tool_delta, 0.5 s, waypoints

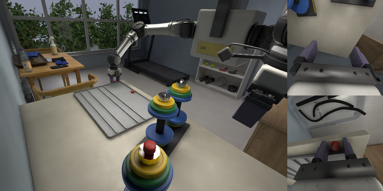R -202 466 1069, 1 100 0, 77 0 64, 43. L 251 171 277, -13 99 12, 66 0 75, 94. Base. Camera 479, 3 48 88, 100 -6 0

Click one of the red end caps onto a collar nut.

R500500500500500500457 B500500500
